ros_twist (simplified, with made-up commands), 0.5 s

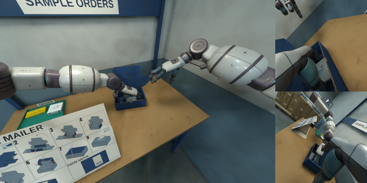R 742 -129 232, 15 26 -96, -25 94 21, 119, tips 21 -14 152, 30 124 155, 6 131 154. L 749 79 25, 14 4 -99, -31 95 0, 94, tips 20 -1 153, 30 -115 155, 6 -115 155. Base. Head 3 40. Camera 225 4 567, 76 4 -64, 5 -100 0

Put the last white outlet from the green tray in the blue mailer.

right_twist: {linear: {x: 0.000, y: 0.000, z: 0.000}, angular: {x: 0.00, y: 0.00, z: 0.00}}
right_gripper: {position: 0.119}
right_thumb: {thumb_x: 0.000, thumb_y: 0.000, thumb_z: 0.000}
right_index: {index_x: 0.000, index_y: 0.000, index_z: 0.000}
right_middle: {middle_x: 0.000, middle_y: 0.000, middle_z: 0.000}
left_twist: {linear: {x: 0.000, y: 0.000, z: 0.040}, angular: {x: 0.00, y: 0.00, z: 0.00}}
left_gripper: {position: 0.099}
left_thumb: {thumb_x: 0.001, thumb_y: -0.004, thumb_z: 0.000}
left_index: {index_x: 0.000, index_y: 0.000, index_z: 0.000}
left_middle: {middle_x: 0.000, middle_y: 0.002, middle_z: 0.000}
cmd_vel: {linear: {x: 0.000, y: 0.000}, angular: {z: 0.000}}
head: {pan: 0.00, tilt: 0.00}
